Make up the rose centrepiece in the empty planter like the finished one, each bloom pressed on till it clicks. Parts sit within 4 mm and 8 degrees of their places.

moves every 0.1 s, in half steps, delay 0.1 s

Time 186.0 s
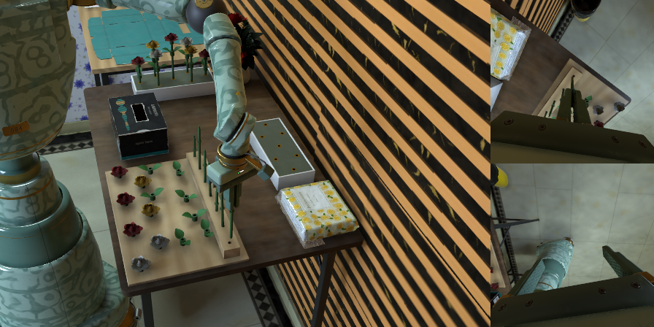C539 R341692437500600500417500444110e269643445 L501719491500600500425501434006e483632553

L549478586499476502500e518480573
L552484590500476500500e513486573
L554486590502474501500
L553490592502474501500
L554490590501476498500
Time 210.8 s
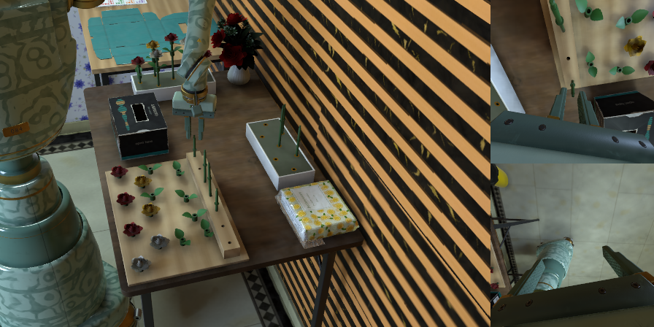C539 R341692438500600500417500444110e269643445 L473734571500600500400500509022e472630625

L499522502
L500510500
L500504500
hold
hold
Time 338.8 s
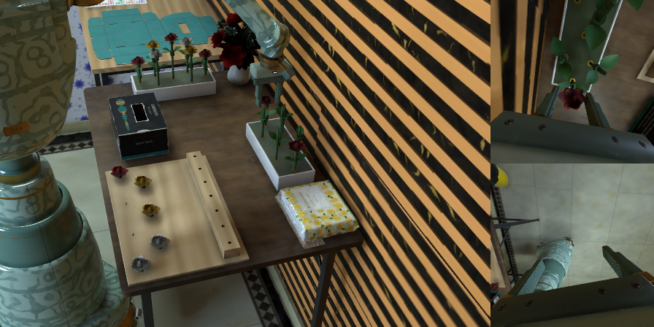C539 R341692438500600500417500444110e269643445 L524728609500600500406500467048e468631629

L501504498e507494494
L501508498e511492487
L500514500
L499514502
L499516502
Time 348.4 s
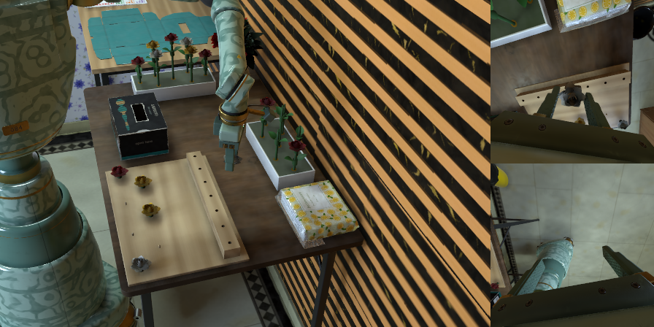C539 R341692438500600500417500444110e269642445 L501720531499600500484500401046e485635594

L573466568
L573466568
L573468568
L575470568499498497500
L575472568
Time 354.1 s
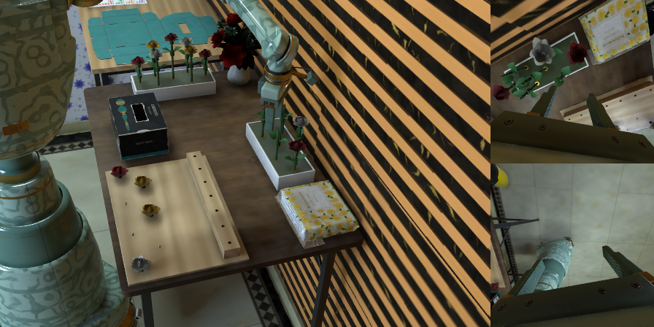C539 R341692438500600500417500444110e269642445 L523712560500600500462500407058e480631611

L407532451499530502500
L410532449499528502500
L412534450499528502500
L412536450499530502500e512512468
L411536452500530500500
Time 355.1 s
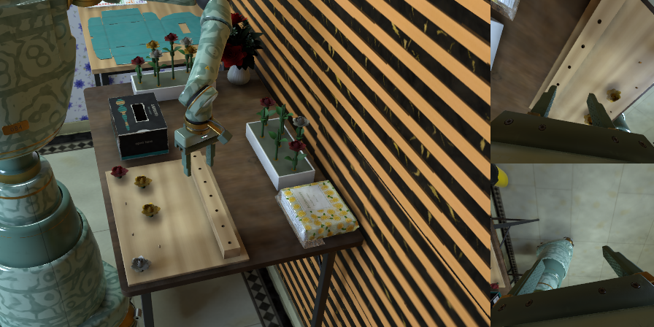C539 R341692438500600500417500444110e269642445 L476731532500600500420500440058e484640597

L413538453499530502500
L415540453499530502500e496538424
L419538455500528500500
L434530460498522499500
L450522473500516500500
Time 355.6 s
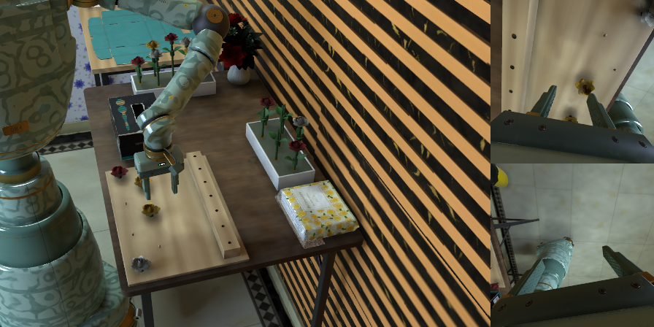C539 R341692437500600500417500444110e270643445 L453742519500600501407500463058e483651577

L473512488
hold
hold
L500498500
L500500500
L500514500498502499500
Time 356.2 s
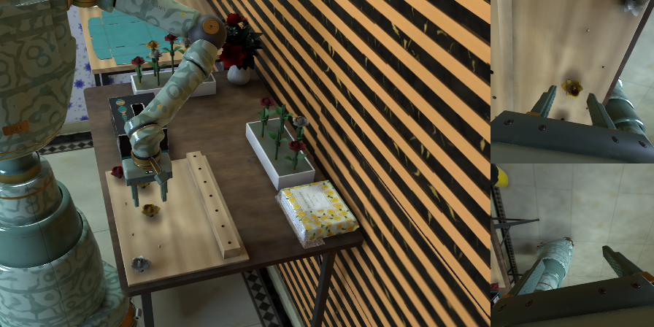C539 R341692438500600500417500444110e269642445 L448744517500600501405500468058e481655571

L500528500
L500536500
L502534501
L499526502
L500516500
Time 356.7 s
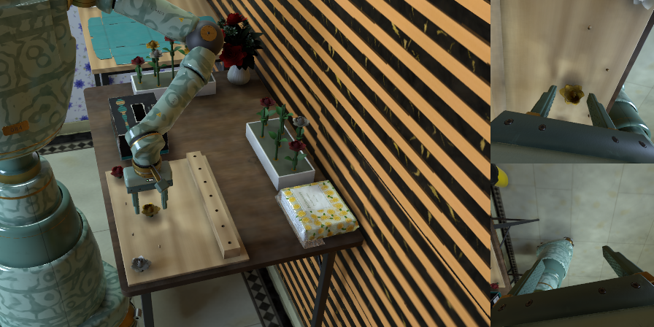C539 R341692438500600500417500444110e269643445 L448751516500600500405500469058e480658570

L500508500
L500504500
hold
hold
L499498502500500500460
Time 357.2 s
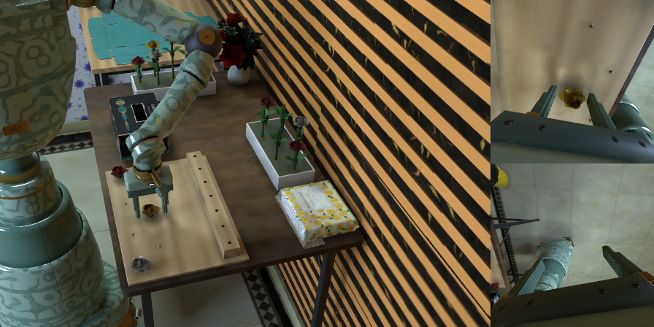C539 R341692438500600500417500444110e269642445 L448754516500600500405500469058e479660569

L499498502500500500460
L500500500500500500460
L500500500500500500490
L500500500500500500490
L500500500500500500490
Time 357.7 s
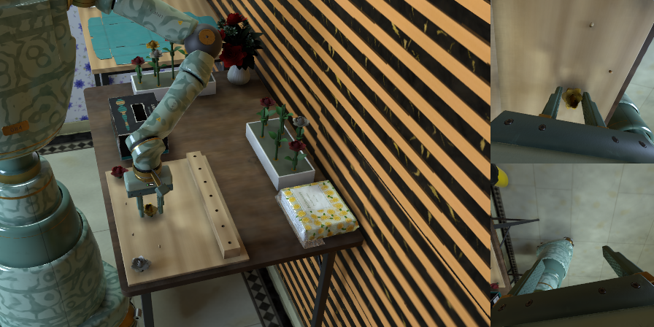C539 R341692438500600500417500444110e269642445 L448754516500600500405500469037e479660569

L500498500500500500490
L500498500500500500490
L500500500500500500490
L500500500500500500490
hold
L499498502500500500490
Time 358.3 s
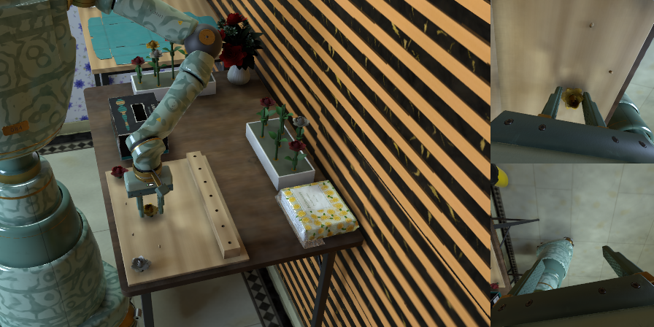C539 R341692438500600500417500444110e269643445 L448754516500600500405500469038e479660569

L499500502500500500490
L502500501500500500490
L500500500500500500490
L500488500500500500490
L499470502500500500490
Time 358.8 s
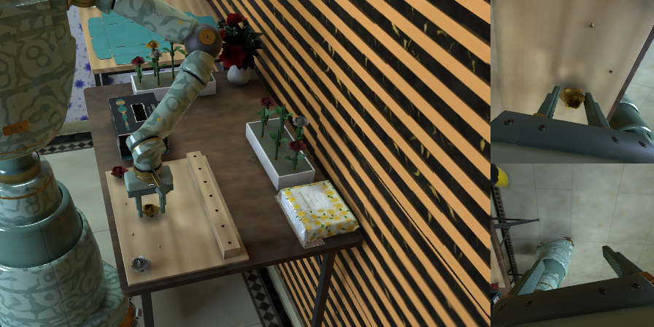C539 R341692438500600500417500444110e269643445 L449754516500600500405500469046e479660569

L514454514500500500490
L538446535
L559444554
L570446564
L576448567500498500500
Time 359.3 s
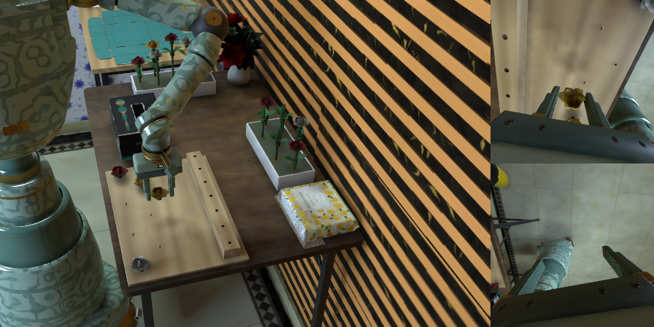C539 R341692437500600500417500444110e269643445 L456742523500600500405500469048e483651580

L576450567
L577452569
L576454571500500500500
L579454570
L579456570
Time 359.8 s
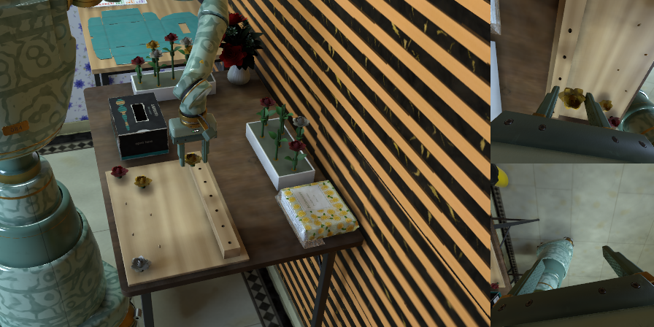C539 R341692438500600500417500444110e269643445 L476729542500600499405500468048e482637604

L579458570
L578460572
L580460571
L580462572500498500500
L580464572
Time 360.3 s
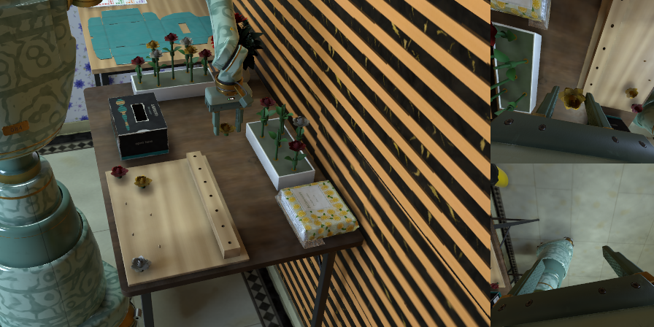C539 R341692438500600500417500444110e269643445 L497717561500600500405500468048e474628621

Re500500500 L582464573e482494525
L582468573
L582470573
L584474574501500498500
L584480574
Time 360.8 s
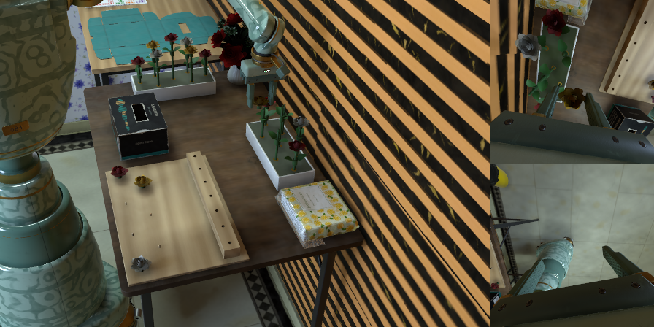C539 R341692438500600500417500444110e269642445 L519708581499600499406499467048e470626627

L575488568
L559494554
L539498534
L516500514
L503500503
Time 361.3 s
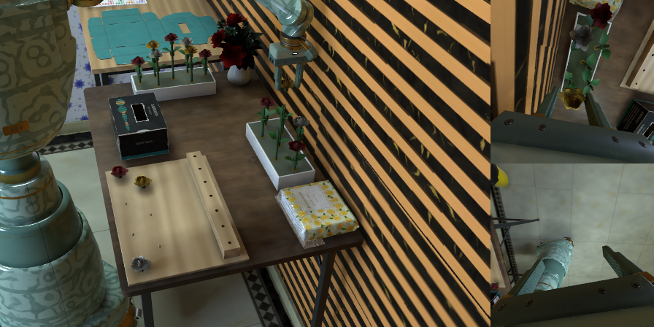C539 R341692438500600500417500444110e269643445 L537705597499600499406499467048e473627623

hold
hold
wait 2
L499502497
hold
L500500500
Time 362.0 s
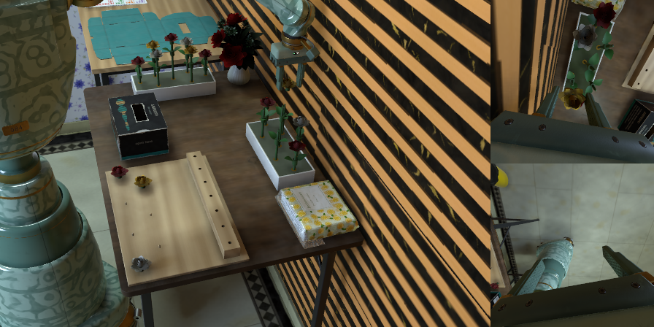C539 R341692438500600500417500444110e269642445 L537706597500600500406500467048e473627623

hold
hold
L496524505
L494548511
L495554509
L498546506
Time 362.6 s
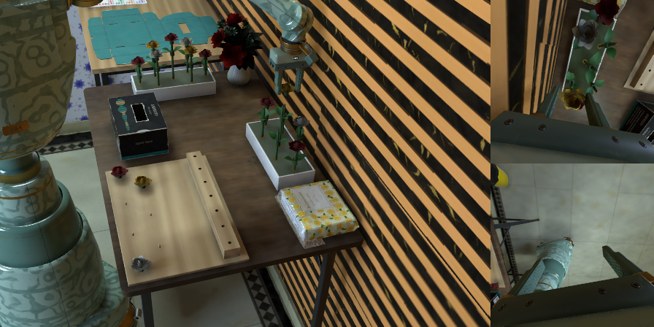C539 R341692438500600500417500444110e269643445 L536711598499600500406499467048e474628621

L500532500501500498500
L500520500
hold
hold
hold
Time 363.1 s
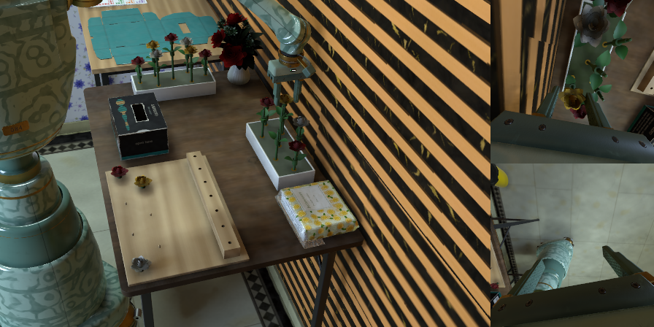C539 R341692438500600500417500444110e269642445 L536719598500600500406500467048e476630619

hold
L500502500
L500504500
L500508500
L499514502
L497516501
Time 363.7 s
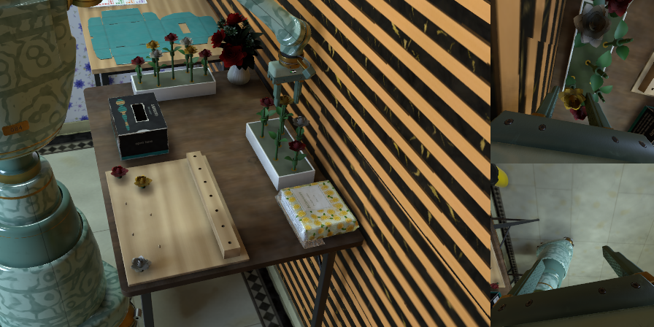C539 R341692438500600500417500444110e269642445 L536720598500600500406500467048e476630618

L497520501
L500522500
hold
hold
L501512503
L501506503
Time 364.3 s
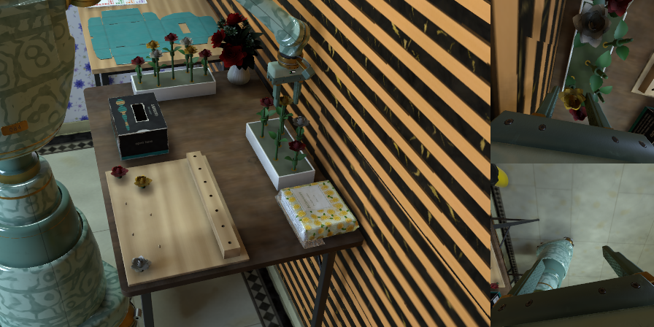C539 R341692437500600500417500444110e269643445 L536720598500600500406500467048e476630618

L499504502
L499504502500500500510
hold
hold
hold
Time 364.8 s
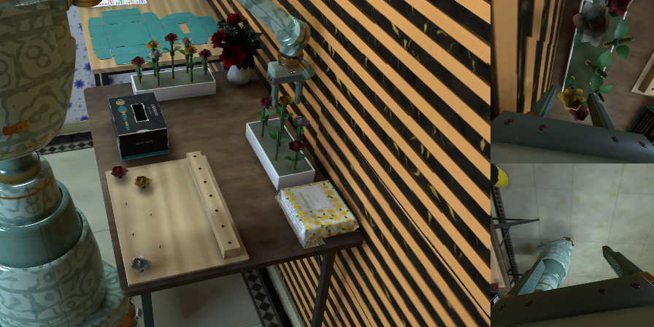C539 R341692438500600500417500444110e269643445 L536721598500600499406500467058e476630618

hold
hold
hold
L500488500
L500474500
L497462501
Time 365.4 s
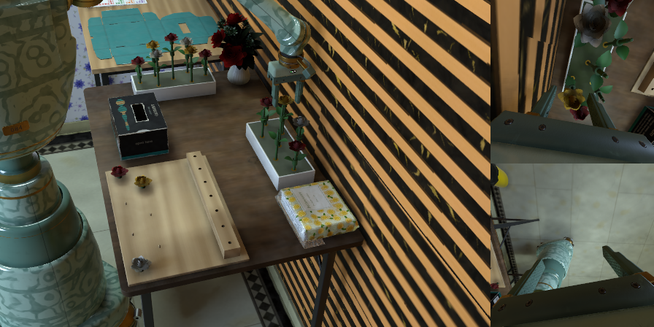C539 R341692438500600500417500444110e269642445 L536719598500600500406500467058e476630619

L494456498500502500500
L475458486500508500500
L451466471499516502500e475486540
L425482459499522502500e470488540
L410500454499526502500e472490534
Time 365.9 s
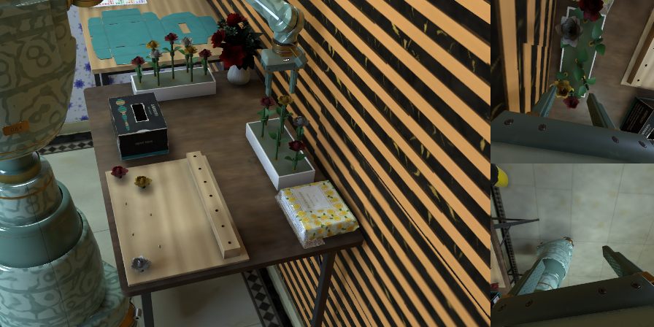C539 R341692438500600500417500444110e270643445 L529709594500600500403500475058e471626626

L403512451499528502500e478488526
L404520449501528503500e485496518
L404524447499528502500e493498508
L406526450499528502500
L405530452499526502500
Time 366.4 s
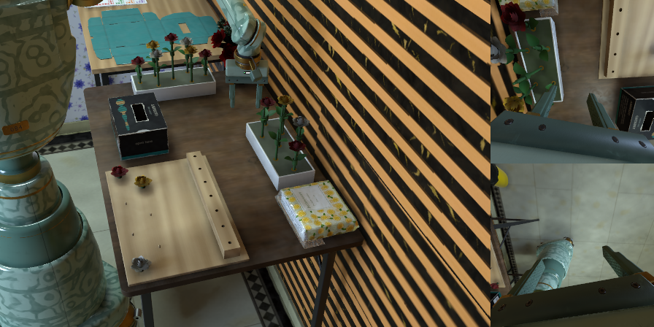C539 R341692438500600500417500444110e269642445 L504713580500600500400500500058e466624632

L407532451499526502500
L409534453499528502500
L409534453500528500500
L410534454500526500500
L410536454499526502500
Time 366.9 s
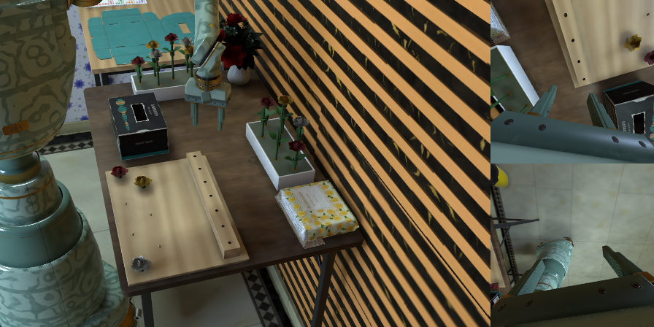C539 R341692438500600500417500444110e269642445 L480722567501600500403501526058e470625627

L412540455499528502500
L412542455500528500500
L412542455500526500500
L414544455499526502500e530554415
L416546456499528502500
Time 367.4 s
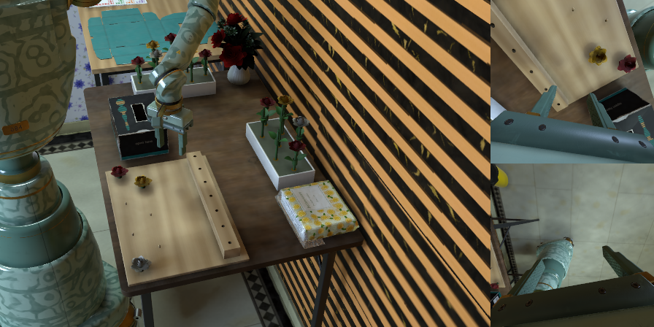C539 R341692438500600500417500444110e269642445 L456734554500600500413500549058e479636612

L422546458500526500500
L433540467500522500500
L453530476500516500500
L476516489500508500500
L491506497
